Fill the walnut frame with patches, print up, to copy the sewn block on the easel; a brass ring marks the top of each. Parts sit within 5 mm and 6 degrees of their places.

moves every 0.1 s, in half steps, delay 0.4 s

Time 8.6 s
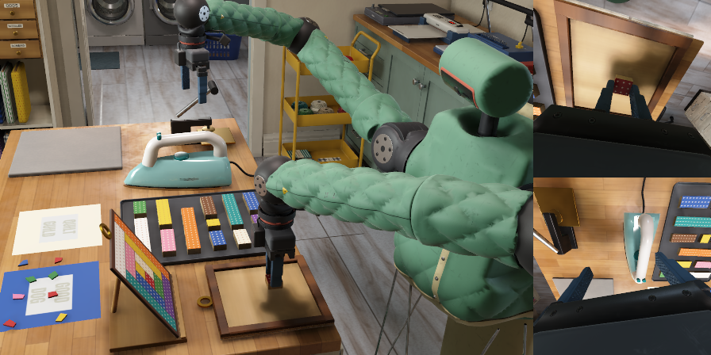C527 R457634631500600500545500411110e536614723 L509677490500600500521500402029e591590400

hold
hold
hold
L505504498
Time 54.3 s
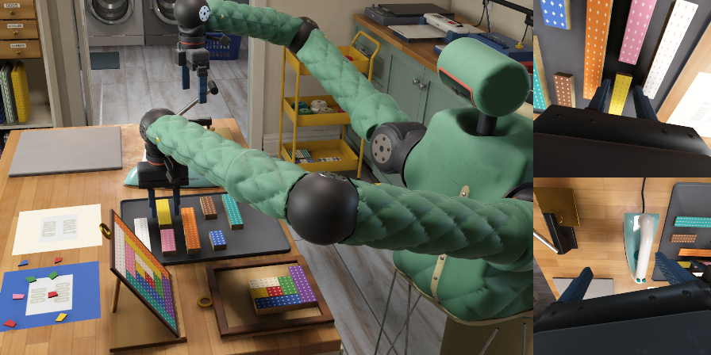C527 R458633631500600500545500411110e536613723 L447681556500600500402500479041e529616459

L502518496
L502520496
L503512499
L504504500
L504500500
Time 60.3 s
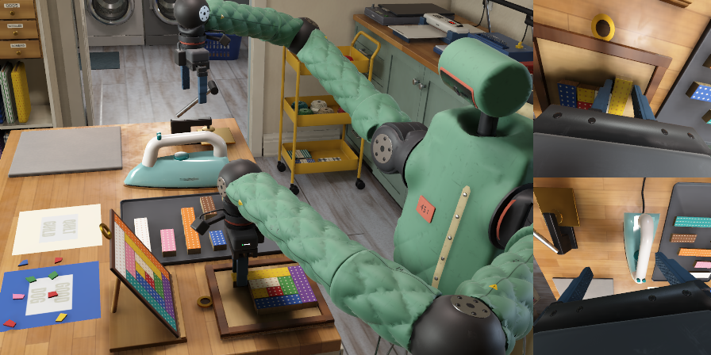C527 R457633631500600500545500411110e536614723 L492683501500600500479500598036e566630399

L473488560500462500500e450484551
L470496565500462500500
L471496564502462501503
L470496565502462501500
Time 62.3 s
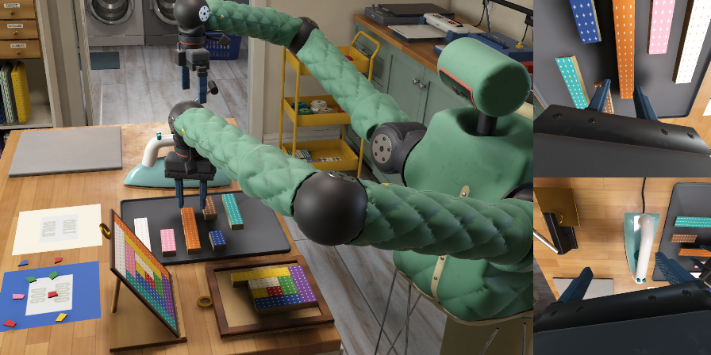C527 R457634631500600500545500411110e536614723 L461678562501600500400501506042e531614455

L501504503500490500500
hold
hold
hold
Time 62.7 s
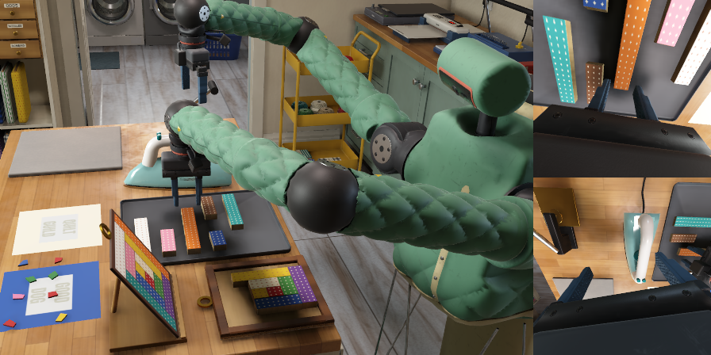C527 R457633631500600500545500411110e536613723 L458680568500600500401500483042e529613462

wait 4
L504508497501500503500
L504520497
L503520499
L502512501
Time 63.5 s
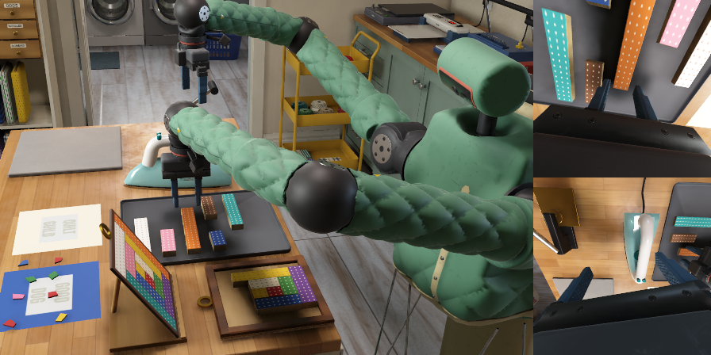C527 R457633631500600500545500411110e536613723 L458681568500600500402500481042e528614463

L503506499
L503502499
hold
L503498499500502500479
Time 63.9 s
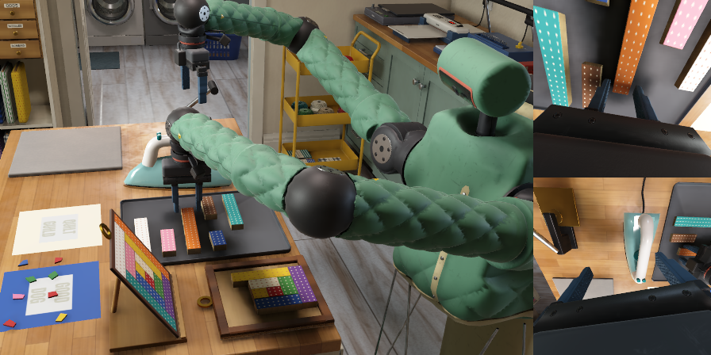C527 R457633631500600500545500411110e536613723 L458684568499600500402499481042e528615462

hold
L503496499500500500500
hold
L503494499
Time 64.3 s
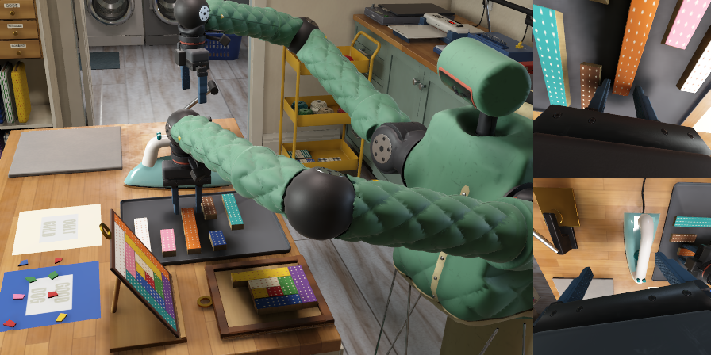C527 R457633631500600500545500411110e536613723 L458685568499600500402499481038e528616462

L503482499e498494513
L504470496500498500500e499490511
L509462487500486500500e504486500
L513462473500472500500
L519466456500464500500
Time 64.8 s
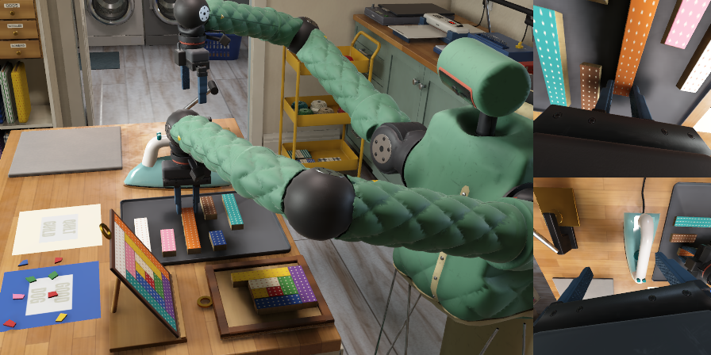C527 R457633631500600500545500411110e536613723 L458685568499600500402499481029e528616462

L526474444500460500500
L526482437500460500500e523486458
L527492440500460500500e523484462
L527498442500460500500e523488462
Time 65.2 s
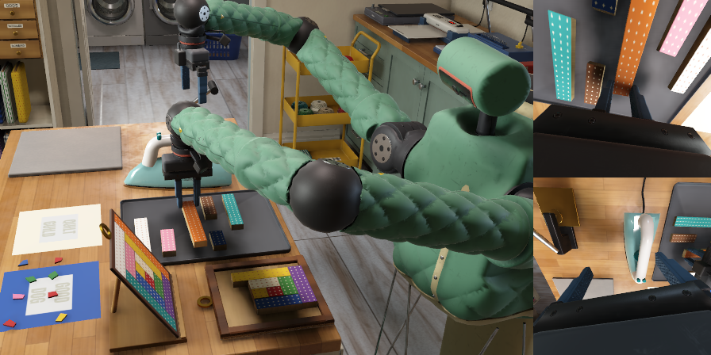C527 R457634631500600500545500411110e536613723 L459679565499600500404499471029e530611460

L527496440501460498500e524490461
L526496439501462498500
L526496439498462499500
L527496440498462499500
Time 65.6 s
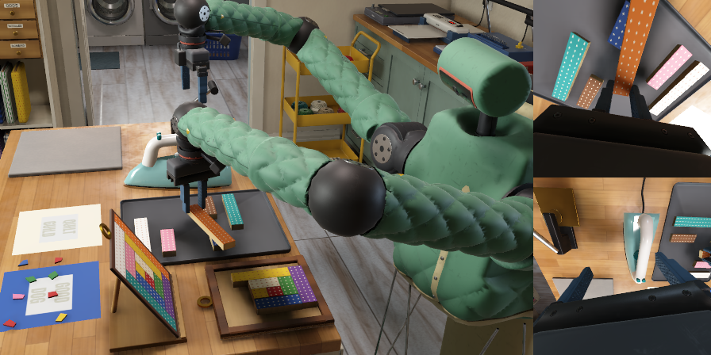C527 R458633631500600500545500411110e536614723 L464676553499600500417499444029e537606449

L527496440500460500500e529488463
L526498439500460500500e531488464
L526496437500460500500e531490464
L526496437501460498500e531492464
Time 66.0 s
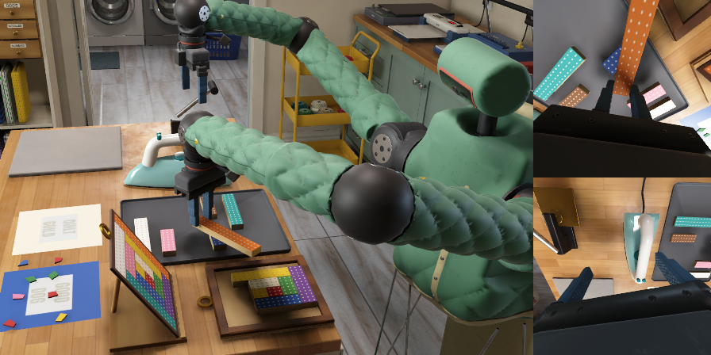C527 R457633631500600500545500411110e536614723 L470676540499600500437500422029e544602438

L527496440501462498500
L527498440500462500500
L525500441500460500500
L522502451500460500500e524494478
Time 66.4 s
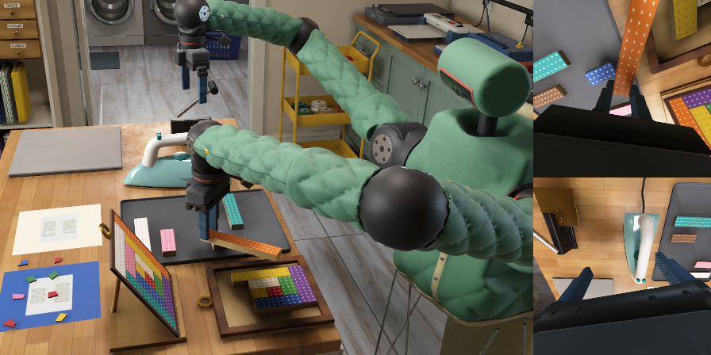C527 R458633631500600500545500411110e536614723 L475676527499600500463500407029e553598428

L517504461498462499500e517490488
L513504473498466499500e508494497
L508504484501472498500e503498499
L506506492501482498500
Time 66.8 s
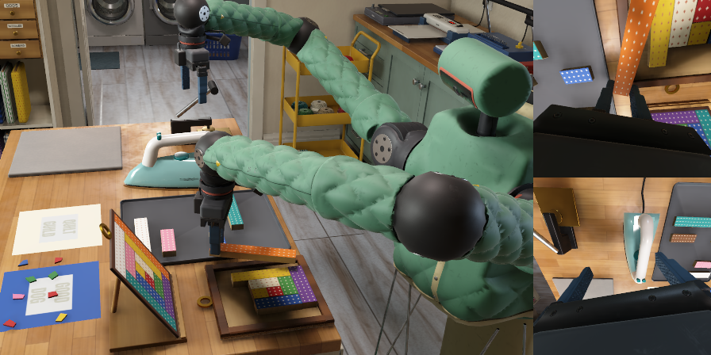C527 R457633631500600500545500411110e536614723 L480676514499600500492500400029e562596419

L504502496500492500500
hold
L503498499
hold
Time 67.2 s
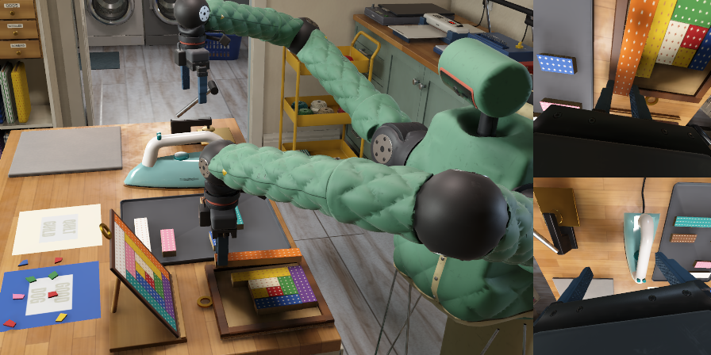C527 R457634631500600500545500411110e536614723 L482678508499600500517500402029e566593417

hold
L502506501
L502514501501500498500
L504518497
L503514495
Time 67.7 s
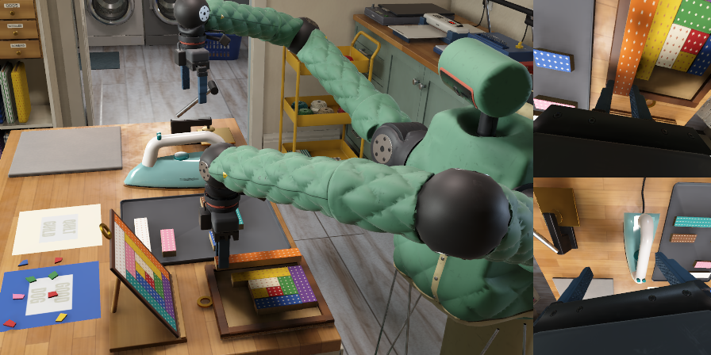C527 R457633631500600500545500411110e536614723 L483678507499600500521500402029e567593417

L503510495
L504508497
L503504499
L503502499500500500510
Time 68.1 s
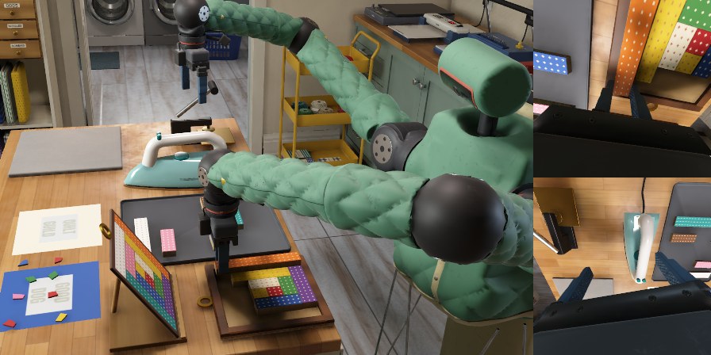C527 R457634631500600500545500411110e536614723 L483682507500600500521500402029e565595416

L503500499500500500507
hold
hold
hold
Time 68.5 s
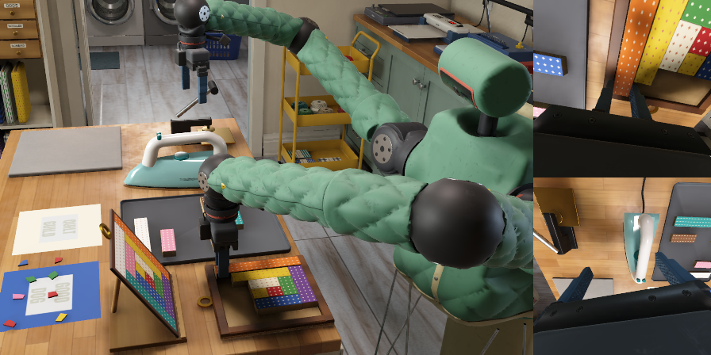C527 R457633631500600500545500411110e536614723 L483684507500600500521500402029e565596416

hold
L503486499
L500474500499500502500
L489466513e488490521
L473466527502502501522e472492535
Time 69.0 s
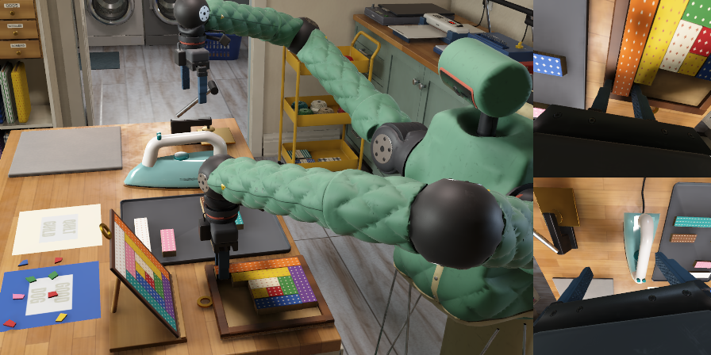C527 R457633631500600500545500411110e536614723 L483684507500600500521500402036e565596416

L455476542
L442486554500500500540
L436494562499500502524
L434496561499502502527e434516575
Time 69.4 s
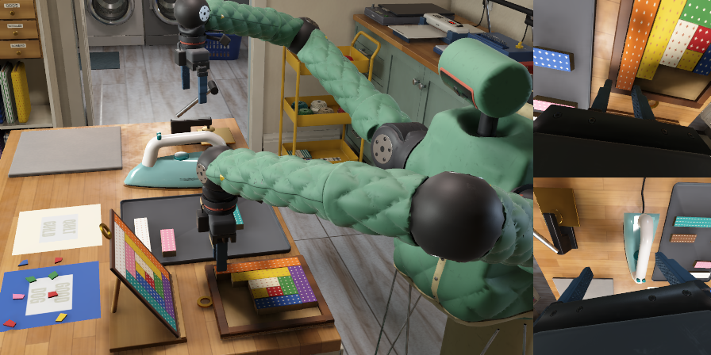C527 R458633631500600500545500411110e536614723 L481679509500600500521500402036e565594417

L438498558e438518576
L440498559e441522575
L448502552e447526567
L458506540e455526556
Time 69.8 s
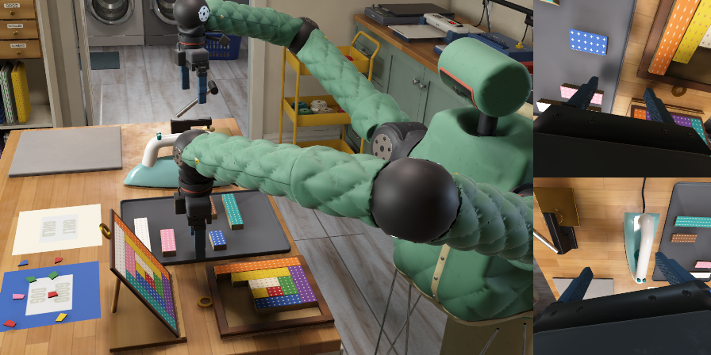C527 R457634631500600500545500411110e536614723 L467677521500600500520500402091e555595428

L472508524e468524538
L484508514e475522528
L494506508e482518518
L500504504500502500500e485518513
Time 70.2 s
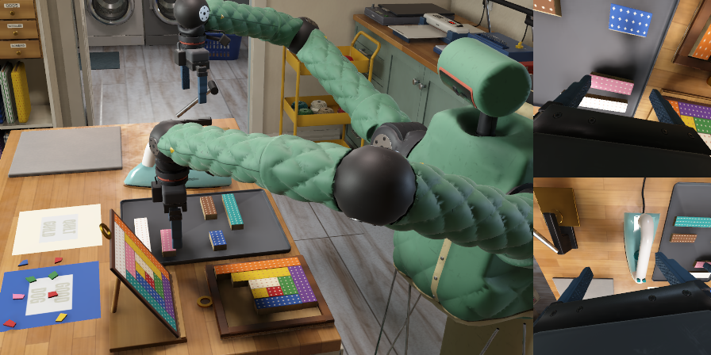C527 R457633631500600500545500411110e536614723 L455678532500600500519500402103e544597443

Le488514510
L503500499
hold
hold
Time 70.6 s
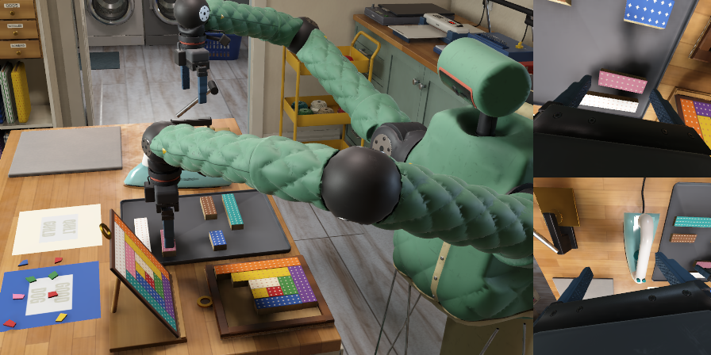C527 R458633631500600500545500411110e536614723 L451680536500600500519500402103e540600448

L501508498
L502520496502498501500
L502520496
L503510499
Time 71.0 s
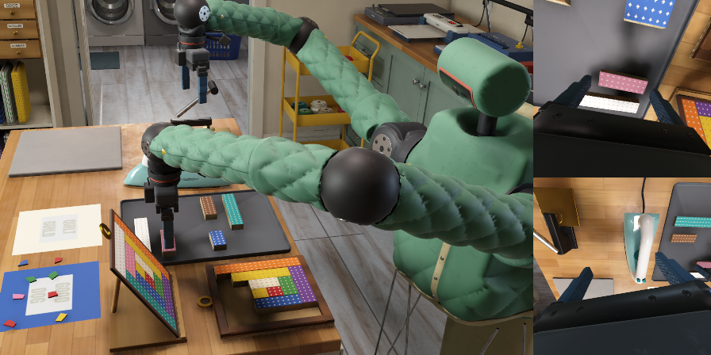C527 R457633631500600500545500411110e536614723 L451681536500600500519500402103e540600448

L504502502
L503500499
hold
hold
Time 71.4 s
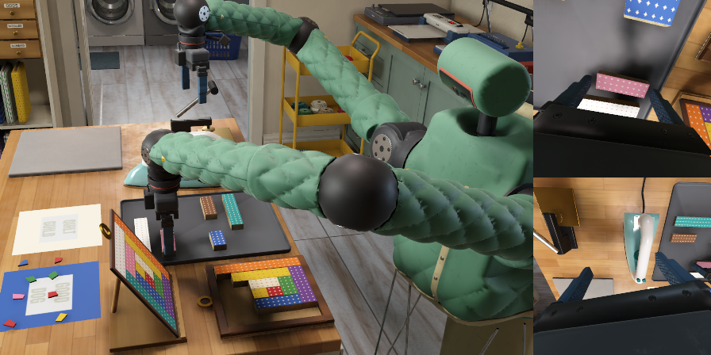C527 R457634631500600500545500411110e536614723 L451684535500600501519501402103e539603447

L503496499500500500477
hold
hold
hold
hold
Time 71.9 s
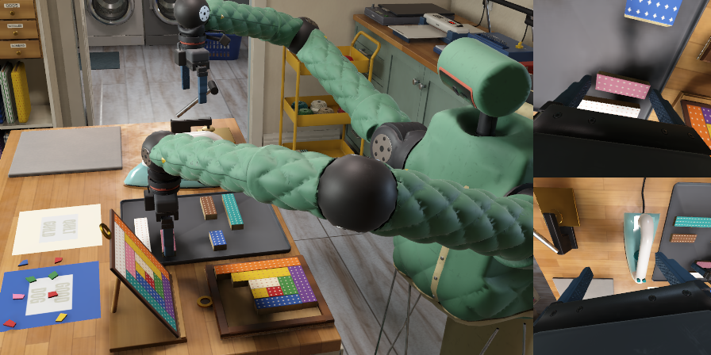C527 R457633631500600500545500411110e536614723 L451685535500600501519501402103e539603447

hold
L503496499
L503484499
L506470496e499492511
L517460484
L531460469
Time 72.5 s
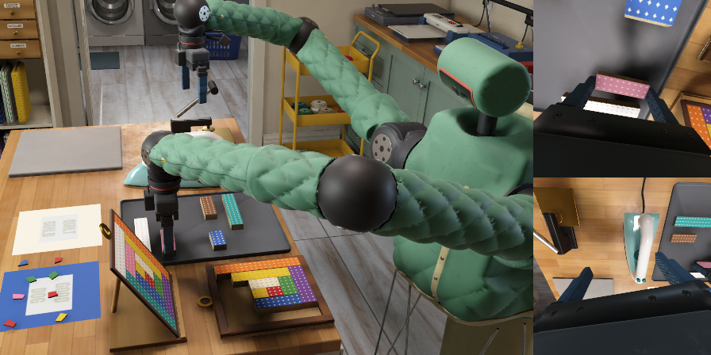C527 R457633631500600500545500411110e536614723 L451685535500600500519501402088e539603447

L549466446
L561474430e543486439
L566486425500498500500e547488436
L568494426e547494436
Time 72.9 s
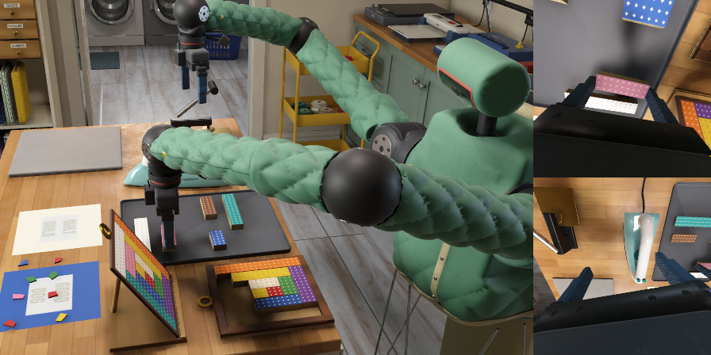C527 R457634631500600500545500411110e536614723 L452680534500600500519500402088e541600446

L566498425e549500437
L565498427e550502440
L566498425e553504437
L566496425e557504439
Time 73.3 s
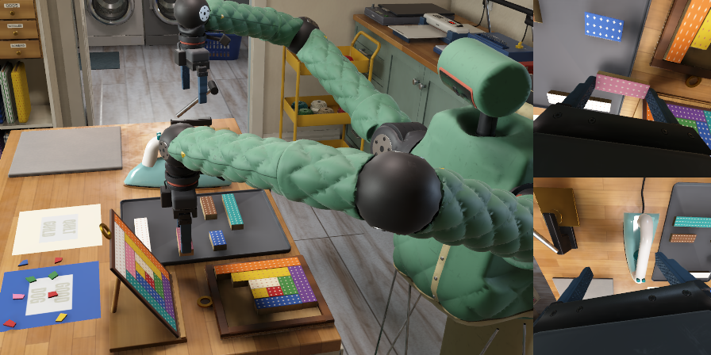C527 R458633631500600500545500411110e536614723 L463675521499600501520501402088e552595432

L566498425500498500500e558508442
L565500427e558510446
L555502438e546512456
L544504452e534512468
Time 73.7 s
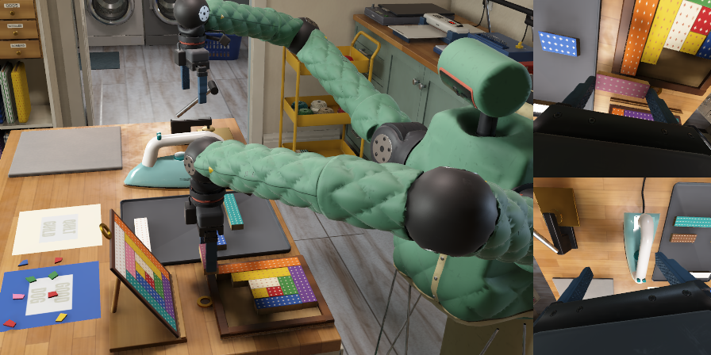C527 R457633631500600500545500411110e536614723 L477675505499600500520501402088e566594417

L528506469
L518506482
L510506489
L507504495500498500500
